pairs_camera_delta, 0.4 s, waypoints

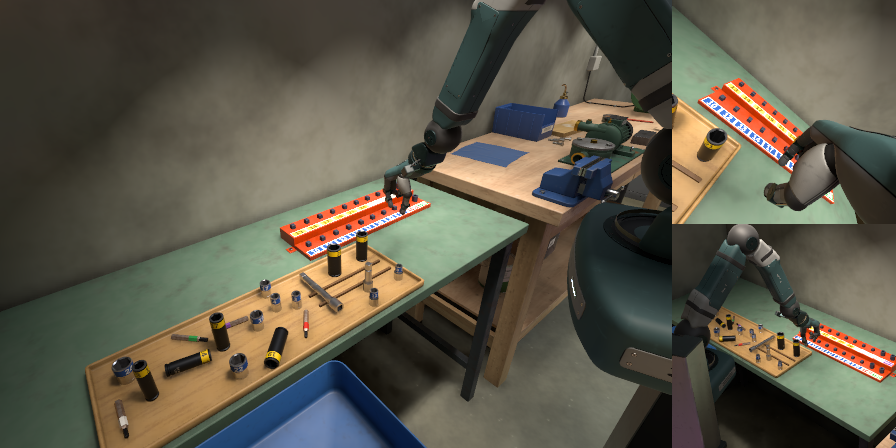R 155 -46 926, 3 87 49, -53 -40 75, 17, tips 15 24 124, 16 69 125, 6 44 74. Base. Camera 554, -3 -87 -49

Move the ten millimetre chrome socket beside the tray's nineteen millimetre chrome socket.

position x=+1 y=+70 z=+19 rotation rx=-0.3 ry=-0.7 rz=-0.4 grip=+2 thumb thumb_x=+0 thumb_y=-1 thumb_z=+0 index index_x=-1 index_y=+2 index_z=+1 middle middle_x=+0 middle_y=+0 middle_z=+1
